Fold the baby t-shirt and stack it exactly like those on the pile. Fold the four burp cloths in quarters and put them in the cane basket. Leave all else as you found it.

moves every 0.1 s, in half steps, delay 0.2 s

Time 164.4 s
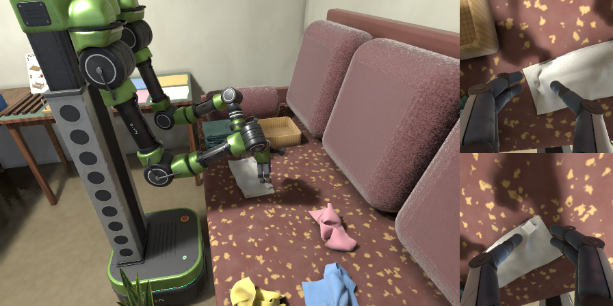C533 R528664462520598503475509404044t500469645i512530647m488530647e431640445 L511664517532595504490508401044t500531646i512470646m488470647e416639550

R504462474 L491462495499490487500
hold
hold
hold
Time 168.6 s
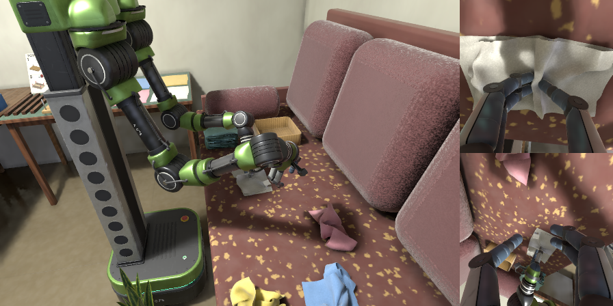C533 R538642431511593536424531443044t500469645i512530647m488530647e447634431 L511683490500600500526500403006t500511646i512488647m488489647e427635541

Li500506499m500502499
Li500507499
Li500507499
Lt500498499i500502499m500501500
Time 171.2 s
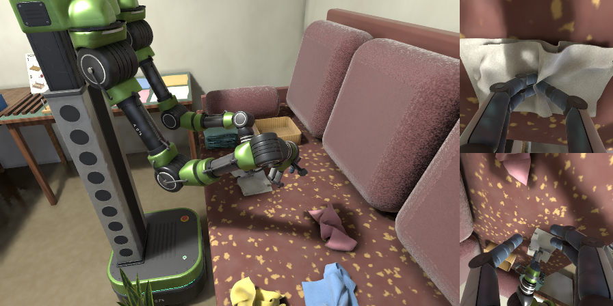C533 R538642431511593536424531443044t500469645i512530647m488530647e447634431 L511683491500600500526500403000t500508644i512495646m488494646e428635541

L498468501
L501456502
L500446504
L502436504
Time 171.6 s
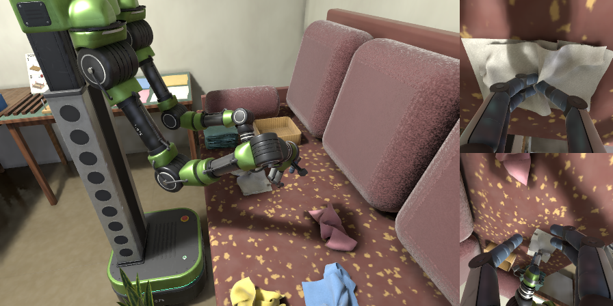C533 R538642431511593536424531443044t500469645i512530647m488530647e447634431 L511678491500600500525500403000t500508644i512496645m488495646e428635541

L500434504
L500432504
L501432506
L511430515
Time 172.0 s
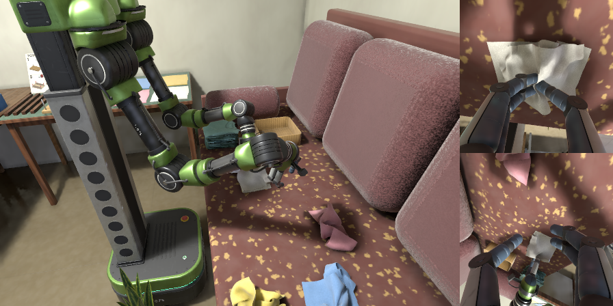C533 R538642431511593536424531443044t500469645i512530647m488530647e447634431 L512670491500600500526500403000t500508644i512496645m488495646e429635541

L520430526
L527428536
L529430540
L530428541
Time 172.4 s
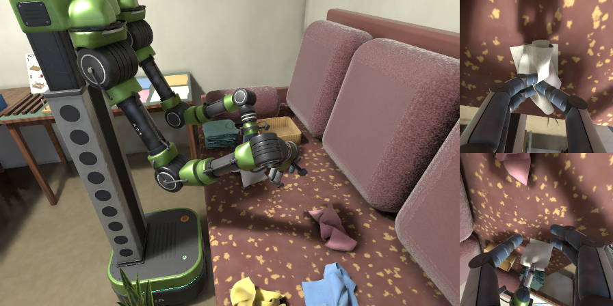C533 R538642431511593536424531443044t500469645i512530647m488530647e447634431 L514657494500600500526500403000t500508644i512496645m488495646e434632540

L528432538
L519450528
hold
hold
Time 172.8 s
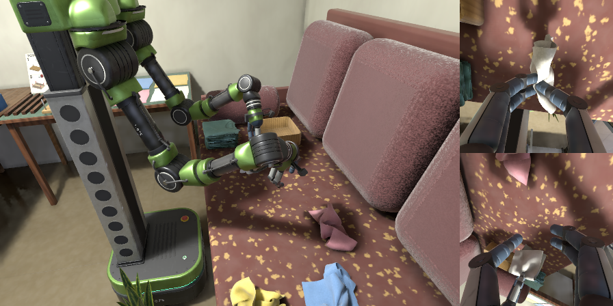C533 R538642431511593536424531443044t500469645i512530647m488530647e447634431 L519647500500600500526500403000t500508644i512496645m488495646e441629541

hold
hold
hold
hold
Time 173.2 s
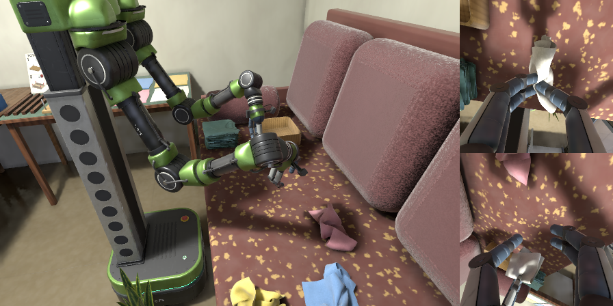C533 R538642431511593536424531443044t500469645i512530647m488530647e447634431 L520645501500600500526500403000t500508644i512496645m488495646e442629541

hold
L498498501
hold
hold
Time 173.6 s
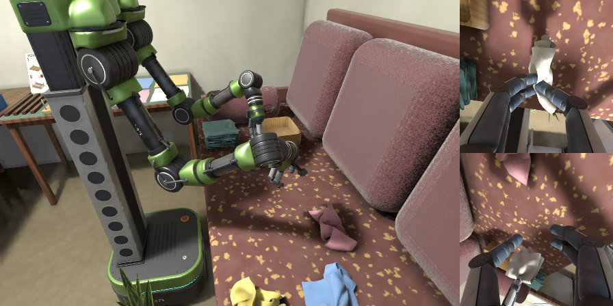C533 R538642431511593536424531443044t500469645i512530647m488530647e447634431 L520645501500600500526500403000t500508644i512496645m488495646e442629541

hold
hold
hold
hold
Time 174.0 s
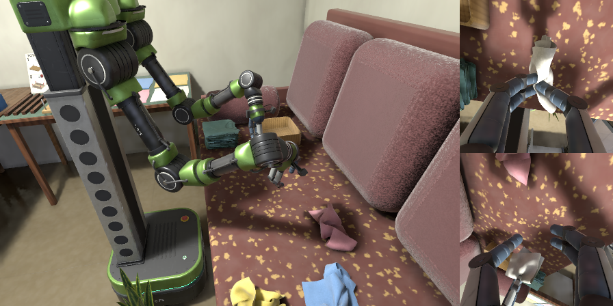C533 R538642431511593536424531443044t500469645i512530647m488530647e447634431 L520645501500600500526500403000t500508644i512496645m488495646e442629541

hold
hold
L517496519500502500500
L537494534500504500500
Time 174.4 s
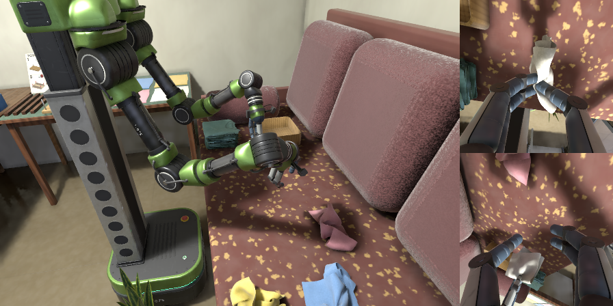C533 R538642431511593536424531443044t500469645i512530647m488530647e447634431 L520645501500600500526500403000t500508644i512496645m488495646e442629541

L554494546500506500500
L558494551500506500500
L559492552499506498500
L560492554499506498500
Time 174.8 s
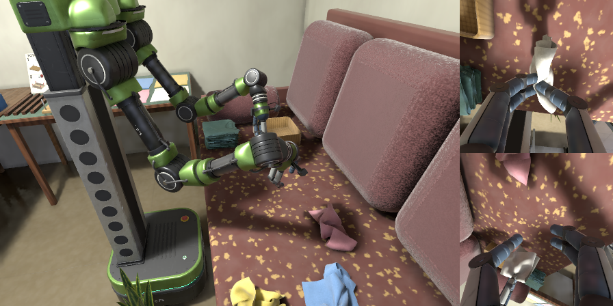C533 R538642431511593536424531443044t500469645i512530647m488530647e447634431 L527645506499600500523500403000t500508644i512496645m488495646e447626542

L560492554499506498500
L560492554500506500500
L560492559500506500500
L559494561500506500500
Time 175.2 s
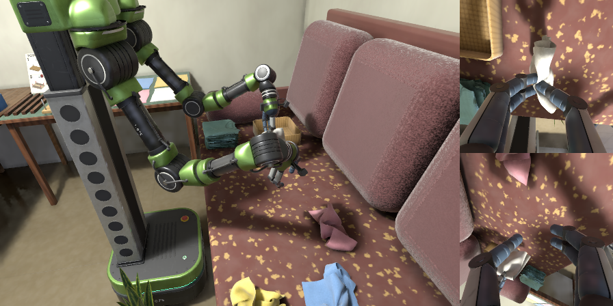C533 R538642431511593536424531443044t500469645i512530647m488530647e447634431 L537644515500600500520500402000t500508644i512496645m488495646e455621545

L558494566
L557496568499504498500
L557496568499504498500
L554496570499504498500
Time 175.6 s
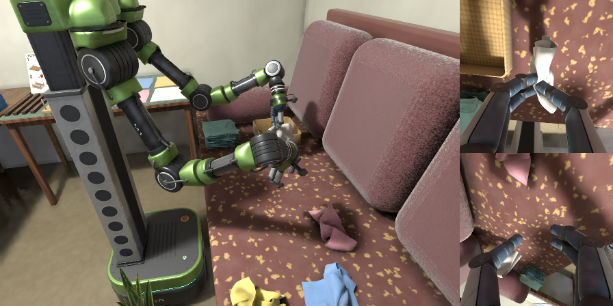C533 R538642431511593536424531443044t500469645i512530647m488530647e446634431 L547643525499600500517500401000t500508644i512496645m488495646e462614549

L534498570
L512500571497502499500
L495502572495500498500
L489504573495500498500
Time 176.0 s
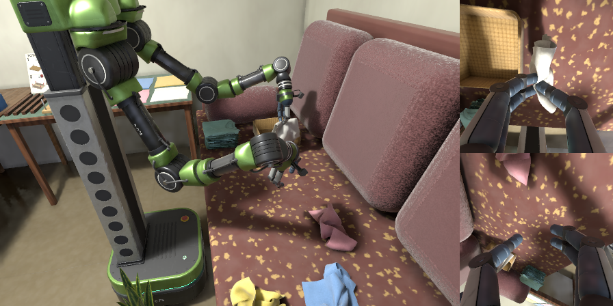C533 R538642431511593536424531443044t500469645i512530647m488530647e446634431 L554643535500600499515499401000t500508644i512496645m488495646e467609553

L487504574493500499500
L486506572493500499500
L487514569493500499500
L486522566493500499500
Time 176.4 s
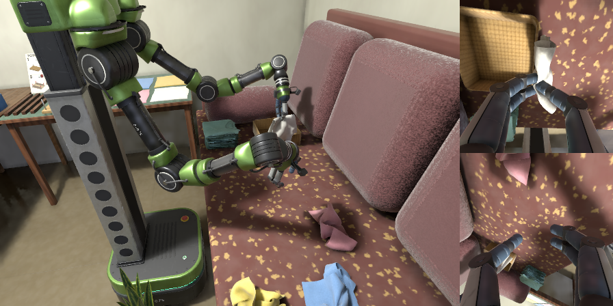C533 R538642431511593536424531443044t500469645i512530647m488530647e446634431 L553644548500600495515495401000t500508644i512496645m488495646e466610561

L486530566490500498500
L487532563490500498500
L487534563490500498500
L488534560490500498500
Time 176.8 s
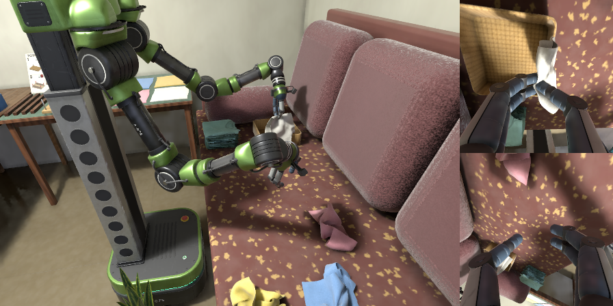C533 R538642431511593536424531443044t500469645i512530647m488530647e446634431 L551648558501600491515490402000t500508644i512496645m488495646e464612566

L489538558490500498500
L490542551491500500500
L491546548491500500500
L490546546493500499500
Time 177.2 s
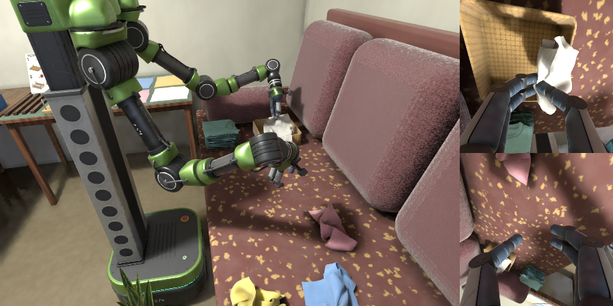C533 R538642431511593536424531443044t500469645i512530647m488530647e446634431 L549655567502599485515485402000t500508644i512496645m488495646e462613572

L490546546492500497500
L491546544492500497500
L491544537
L493542527498500496500
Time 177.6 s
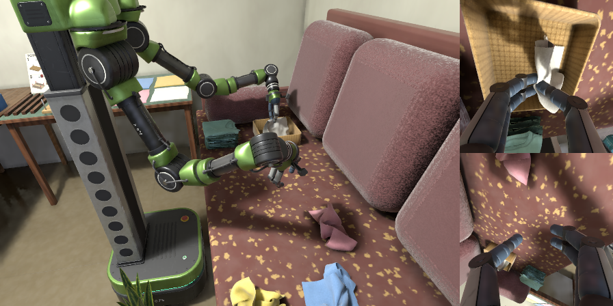C533 R538642431511593536424531443044t500469645i512530647m488530647e446634431 L548663575503598480515480403000t500508644i512496645m488495646e462612576

L493542523500500496500
L494540520
L494540520500500496500
L494536520
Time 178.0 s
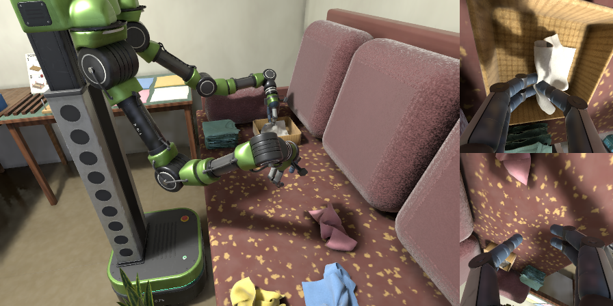C533 R538642431511593536424531443044t500469645i512530647m488530647e446634431 L548670579504598479514479403000t500508644i512496645m488495646e461611578

L496526515
L495514509501500497500
hold
hold
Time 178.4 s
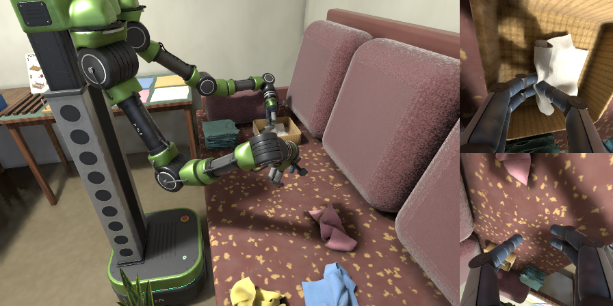C533 R538642431511593536424531443044t500469645i512530647m488530647e446634431 L547674581506598479514479403000t500508644i512496645m488495646e461611579

hold
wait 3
L498498496
hold
hold
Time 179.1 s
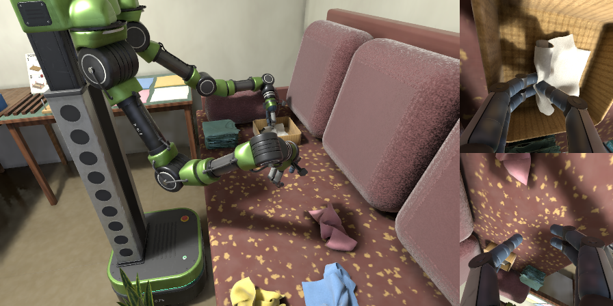C533 R538642431511593536424531443044t500469645i512530647m488530647e446634431 L547675582506598480514479403000t500508644i512496645m488495646e461611579

hold
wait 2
L496504502504500500500
L496508502510500502500
L498514501514500502500
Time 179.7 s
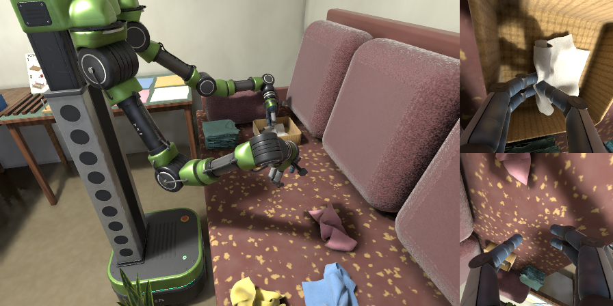C533 R538642431511593536424531443044t500469645i512530647m488530647e446634431 L547675581506598480514479403000t500508644i512496645m488495646e461611579

L497514499516500502500
L497516499516498502500
L498514501516498502500
L498510501512500501500
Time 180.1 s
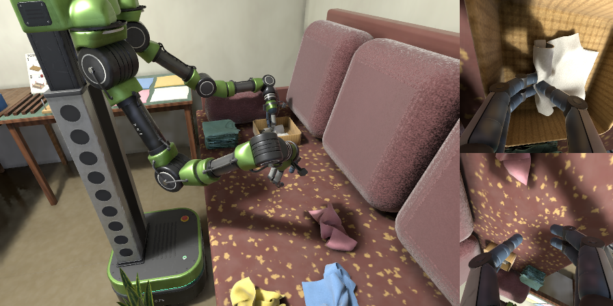C533 R538642431511593536424531443044t500469645i512530647m488530647e446634431 L547678582505599488514488402000t500508644i512496645m488495646e460613577

L498506501507500501500
hold
hold
L497498499
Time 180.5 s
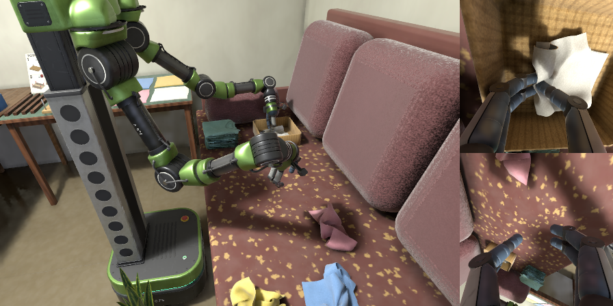C533 R538642431511593536424531443044t500469645i512530647m488530647e446634431 L547679582504600493515493401000t500508644i512496645m488495646e460613576

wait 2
Lt500481489i500514492m500515492
Lt500494496i500502497m500503497
Lt500510501i500488501m500489501
Lt500515502i500483501m500484501
Lt500517503i500482502m500483502
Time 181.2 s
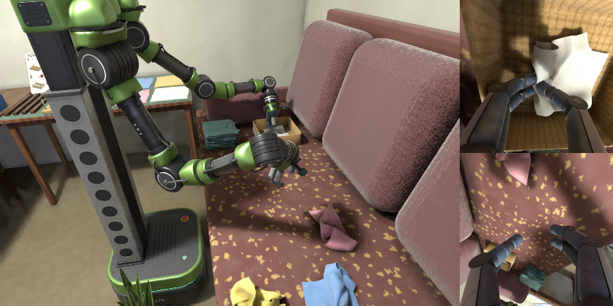C533 R538642431511593536424531443044t500469645i512530647m488530647e446634431 L547679582504600493515493401000t500509643i512493645m488492645e460613576

Lt500509501i500489501m500490501
Lt500503500i500493500m500497500
Li500496500
hold
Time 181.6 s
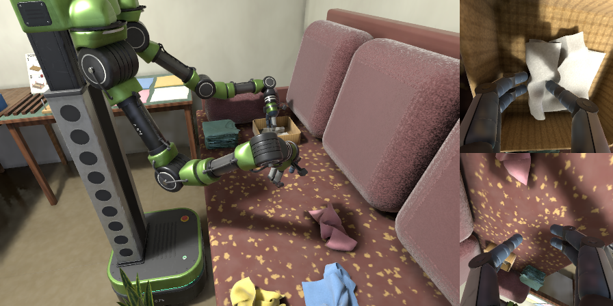C533 R538642431511593536424531443044t500469645i512530647m488530647e446634431 L547679582504600493515493401029t500524645i512477646m488477647e460613576

hold
Li500500501
L497496499
L497494499i500501500
L499492498i500503499
L499492498
L499492498i500502500
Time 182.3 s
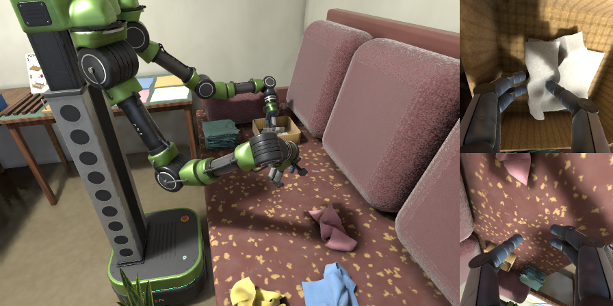C533 R538642431511593536424531443044t500469645i512530647m488530647e446634431 L547679582504600494515493401030t500523645i512475647m488478647e460613576

L497490499503500501500
L497484503505500502500
L496480506510500502500
L496478511512500501500
